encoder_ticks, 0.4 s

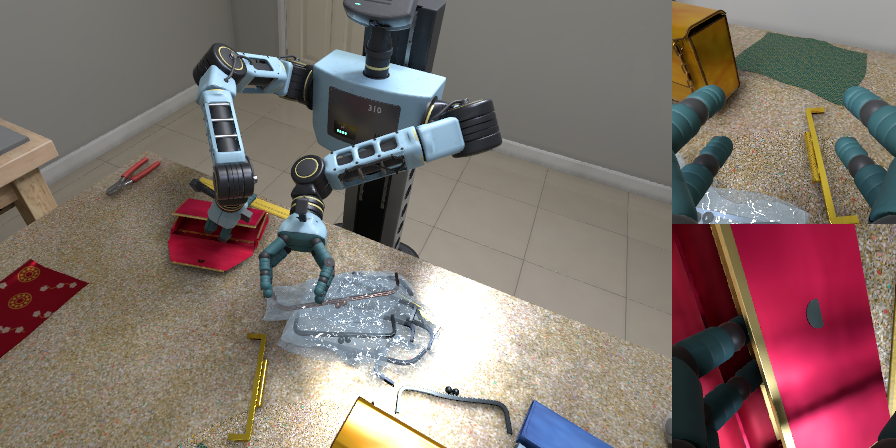R joints 117 11 -129 73 -59 97 41, 493 -162 32, -23 -40 -89, -96 -4 27, 93, tips 18 -18 130, 19 92 115, -19 92 115, -19 -19 131. L joints 124 17 -125 92 -132 74 17, 673 136 176, 88 35 -31, 36 -93 0, 70, tips 19 43 131, 19 -43 131, -19 -43 131, -19 43 131. Torso joints 476. Camera 1048 374 738, -67 -30 -68, -46 89 5
3384,2177,584,2878,1375,3154,2513,93,18,-18,130,19,92,115,-19,92,115,-19,-19,131,3457,2238,626,3093,541,2895,2247,70,19,43,131,19,-43,131,-19,-43,131,-19,43,131,476

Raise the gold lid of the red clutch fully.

3387,2184,590,2881,1381,3155,2505,95,18,-20,131,19,92,115,-19,92,115,-19,-19,132,3459,2239,627,3096,541,2896,2248,70,19,43,131,19,-43,131,-19,-43,131,-19,43,132,476
